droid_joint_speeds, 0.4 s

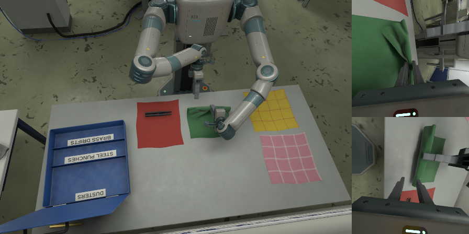R joints 98 18 -109 144 61 -90 40, 434 -63 982, 42 0 -91, 91 -1 42, 41. L joints 85 6 -113 57 139 -105 -42, 511 29 939, -82 1 -57, -57 0 82, 15. Torso joints 753. Base. Camera 1100 -299 2045, -45 9 -89, 12 99 4

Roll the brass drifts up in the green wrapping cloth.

[0.00, 0.00, 0.00, 0.00, 0.01, 0.00, 0.00, 0.68, 0.00, -0.06, -0.02, -0.09, 0.03, -0.02, -0.02, 0.93, -0.002, -0.008, 0.025, 0.002]
